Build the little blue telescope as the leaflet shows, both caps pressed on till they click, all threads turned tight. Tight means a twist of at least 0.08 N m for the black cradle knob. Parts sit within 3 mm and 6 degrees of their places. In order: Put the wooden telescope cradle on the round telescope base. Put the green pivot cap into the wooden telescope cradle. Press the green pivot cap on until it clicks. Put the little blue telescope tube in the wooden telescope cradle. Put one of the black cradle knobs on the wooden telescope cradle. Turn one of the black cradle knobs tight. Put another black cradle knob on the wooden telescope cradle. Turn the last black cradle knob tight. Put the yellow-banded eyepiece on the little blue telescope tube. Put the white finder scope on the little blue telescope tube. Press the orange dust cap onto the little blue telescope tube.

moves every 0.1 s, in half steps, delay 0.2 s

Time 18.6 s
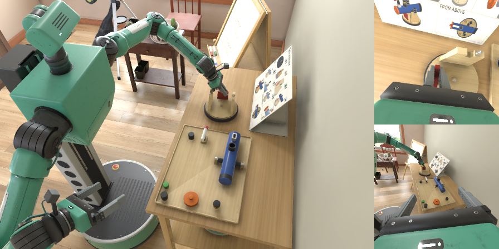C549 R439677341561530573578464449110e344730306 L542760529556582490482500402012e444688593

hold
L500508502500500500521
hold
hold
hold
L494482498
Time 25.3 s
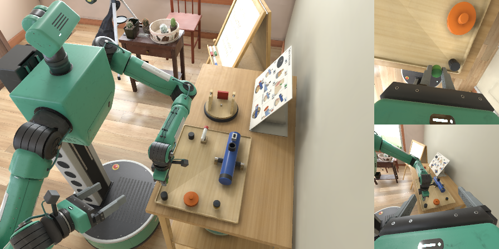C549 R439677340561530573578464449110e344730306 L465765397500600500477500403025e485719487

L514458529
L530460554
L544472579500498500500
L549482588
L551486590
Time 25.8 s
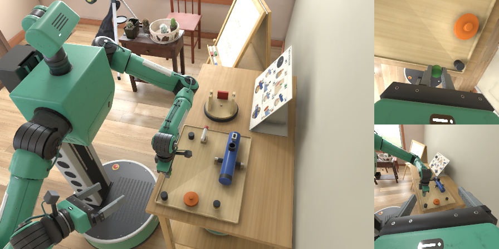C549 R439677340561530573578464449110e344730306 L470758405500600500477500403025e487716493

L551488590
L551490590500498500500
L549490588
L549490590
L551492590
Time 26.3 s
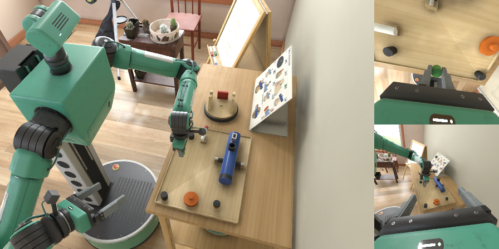C549 R439677340562530573578464449110e344730306 L484755430500600500478500402025e489711519

L551492588500498500500
L551492592
L551492590
L551490588
L551490592502498500500
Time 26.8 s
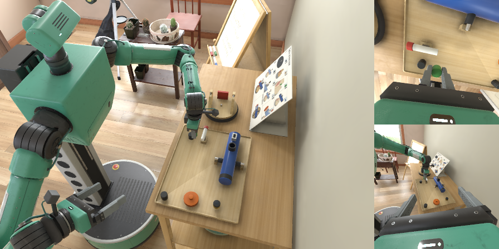C549 R439677340561530573578464449110e344730306 L498753454500600500479500402025e484706544

L551492590
L551492590500498498500
L551492590
L549492590
L549492588
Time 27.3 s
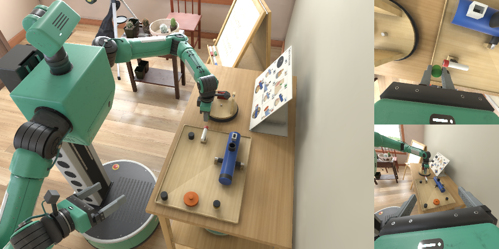C549 R439677340561530573578464449110e344730306 L513751479500600500480500402025e476700562

L551494590500498500500
L553494590e478476532
L549494588
L542498575
L530502556500498498500
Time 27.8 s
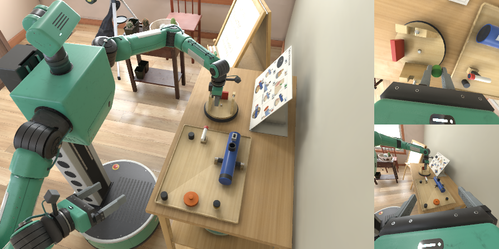C549 R439677341561530573578464449110e344730306 L527749503499600500481500402025e468694573

L521506538
L510510521
L503510510
hold
L498500500
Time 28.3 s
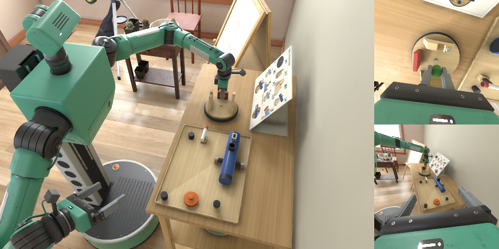C549 R439677341561530573578464449110e344730306 L534751515500600500482500402025e465693577

hold
hold
hold
hold
L498498498
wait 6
L498522500
L496544502
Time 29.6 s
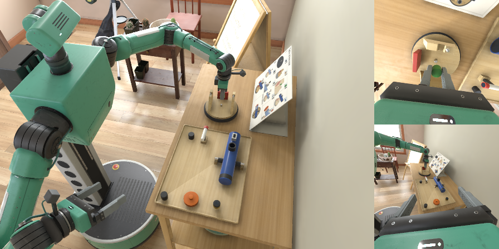C549 R439677341561530573578464449110e344730306 L534751515500600500482500402025e465693577

L496550502
L498544500
L498532500
L498518502
L498510502
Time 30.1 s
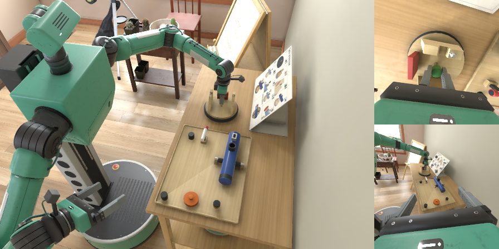C549 R439677341561530573578464449110e344730306 L534761515500600500482500402025e464697576

L498510500
L498510500
L498512500
L498512500
L498512500
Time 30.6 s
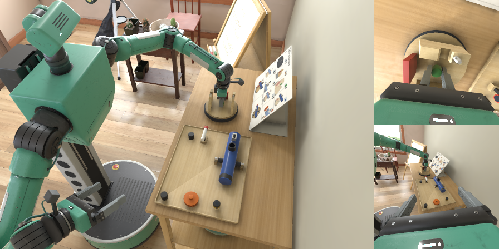C549 R439677341561530573578464449110e344730306 L534766515500600500482500402025e464698576

hold
L498500500
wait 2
L500504500
L500512500
L498516500
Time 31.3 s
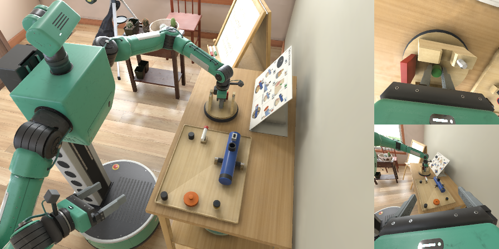C549 R439677341561530573578464449110e344730306 L534768515500600500482500402025e464699575

L498522500
L498528500
L498528500
hold
L498528500
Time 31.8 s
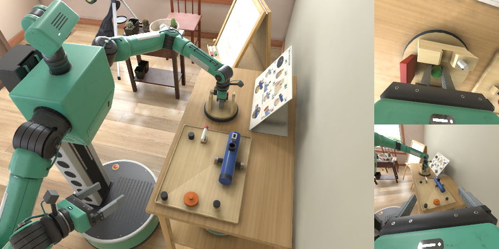C549 R438677340562530573578464449110e344730306 L534769515500600500482500402025e464700575

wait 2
L498522500
L498514500
L498508500
L498500500
L498496498
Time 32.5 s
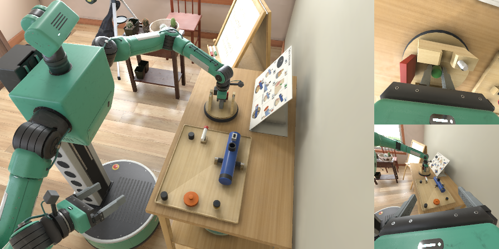C549 R439677340561530573578464449110e344730306 L534769515500600500482500402025e465700575

L498494498
hold
hold
hold
hold
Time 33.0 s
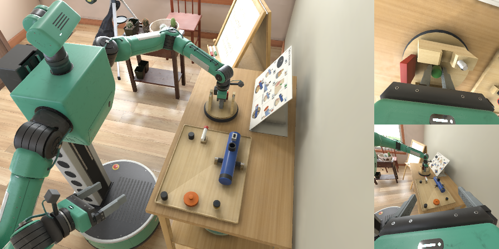C549 R439677341562530573578464449110e344730306 L534768515500600500482500402025e464699575

L498492500
L498486500
L498486500
L498490500
L500498500
L500506500
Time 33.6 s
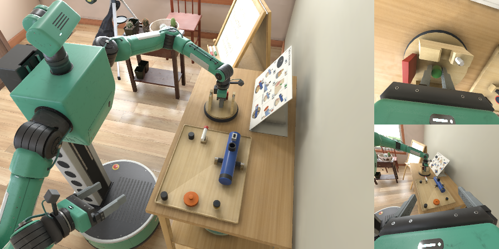C549 R439677341561530573578464449110e344730306 L534766515500600500482500402025e464699576

L498512500
L498514500
hold
hold
L498498500
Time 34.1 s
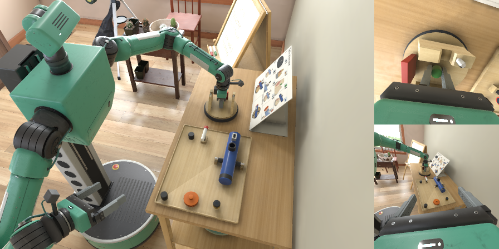C549 R439677341561530573578464449110e344730306 L534768515500600500482500402025e464699575

hold
L498500500
L498508500
L498516500
L498522500
L498530500
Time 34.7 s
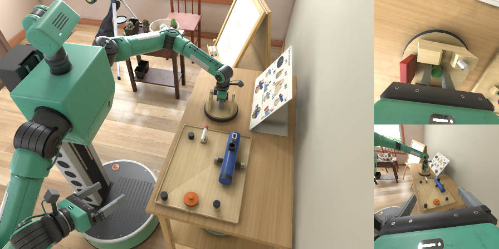C549 R439677341562530573578464449110e344730306 L534769515500600500482500402025e464700575

L498538500
L498546500e504510494
L498548500
hold
hold
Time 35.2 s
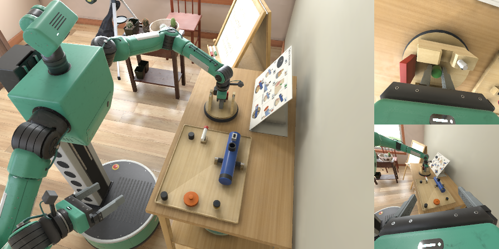C549 R438677340562530573578464449110e344730306 L534769515501600501482501402025e465700575

L498536500
L498524500
L498512500
L498502500
L498498500
L498496500
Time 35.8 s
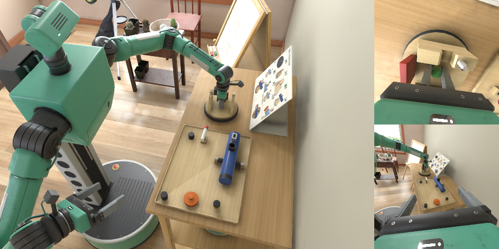C549 R439677340562530573578464449110e344730306 L534769515500600500482500402025e465699575

hold
L498496498
hold
hold
L498492500
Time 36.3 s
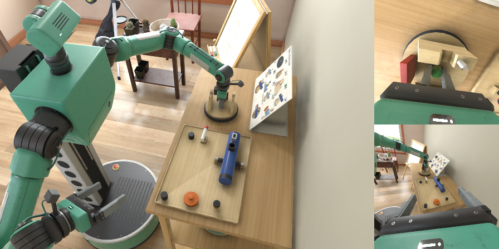C549 R439677341562530573578464449110e344730306 L534768515500600500482500402025e464699575

L498486500
L498486500
L498490500
L498498500
L498506500
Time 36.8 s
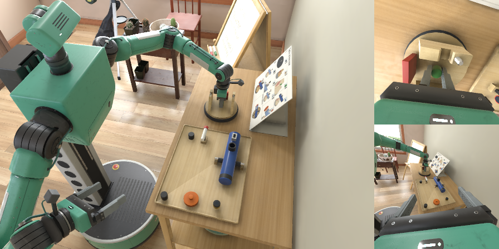C549 R439677341561530573578464449110e344730306 L534766515500600500482500402025e464698576

L498512500
L498514500
hold
hold
hold
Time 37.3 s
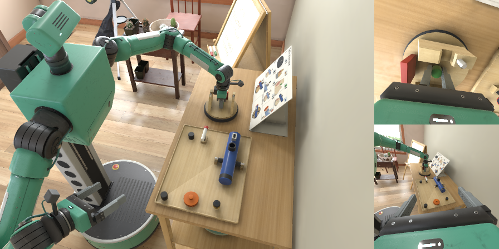C549 R439677341561530573578464449110e344730306 L534768515500600500482500402025e464699575

L498510500
L498520500
L498524500
L498530500
L498542500
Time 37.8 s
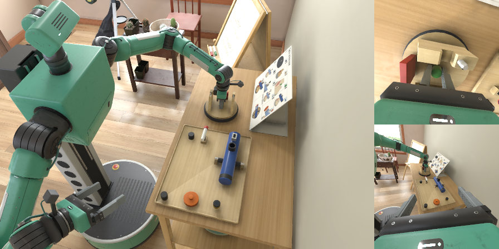C549 R438677340562530573578464449110e344730306 L534769515501600500482500402025e464699575

L498550500
L498554500
hold
hold
L498540500
L498528500
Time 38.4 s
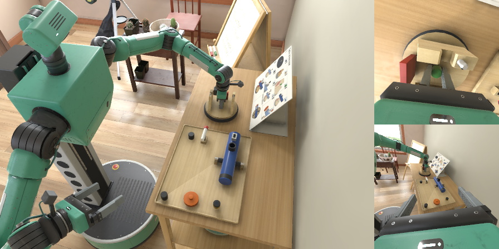C549 R437677340562530573578464449110e344730306 L534769515501600501482501402025e465700575

L498514500
L498502500
L498498500
L498496500
hold
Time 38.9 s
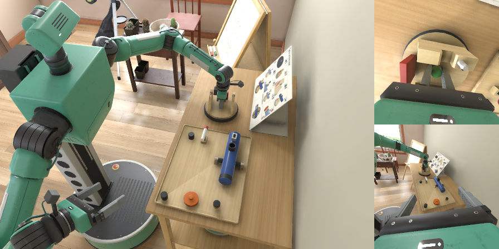C549 R439677340561530573578464449110e344730305 L534769515500600500482500402025e464700575

hold
hold
hold
L500490500
L500486500
L498486500
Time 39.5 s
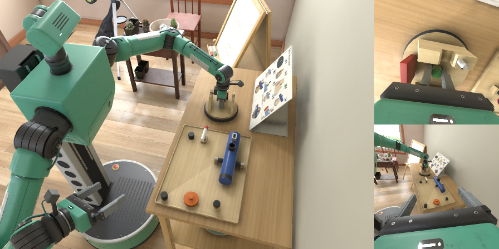C549 R439677341562530573578464449110e344730306 L534768515500600500482500402025e464699575

L498490500
L498498500
L498506500
L498512500
L498512500
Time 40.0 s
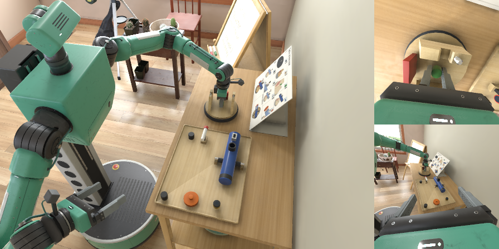C549 R439677341561530573578464449110e344730306 L534766515500600500482500402025e464699576

L498508500
hold
hold
L498500500
L498502500500500500513
hold
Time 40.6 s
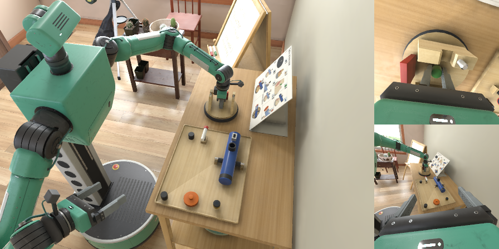C549 R439677341561530573578464449110e344730306 L534768515500600500482500402025e464699575

hold
hold
L500498500
L500488500
L498478500
L498470502
